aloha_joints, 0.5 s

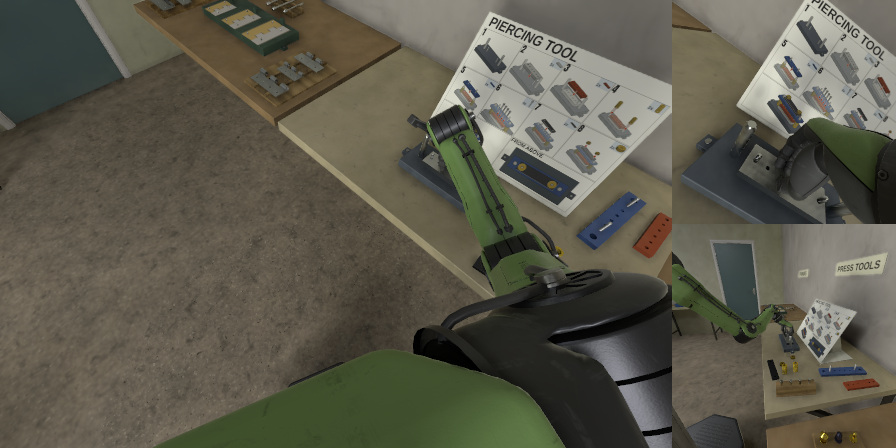R joints 18 34 82 -84 63, 517 -491 54, 1 0 -100, 36 -93 1, 8, tips 12 36 123, 23 58 125, 6 59 125, -10 40 66. Torso joints 777. Base. Camera 108 -21 667, 48 -19 -86, -37 -93 0
[0.321, 0.599, 1.426, -1.466, 1.094, 0.08, 0.012, 0.036, 0.123, 0.023, 0.058, 0.125, 0.006, 0.059, 0.125, -0.010, 0.040, 0.066, 0.777, 0.000, 0.000, 0.000]

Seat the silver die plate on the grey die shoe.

[0.296, 0.597, 1.421, -1.447, 1.104, 0.14, 0.020, 0.032, 0.125, 0.024, 0.060, 0.126, 0.007, 0.060, 0.125, -0.010, 0.040, 0.067, 0.811, 0.000, 0.000, 0.000]
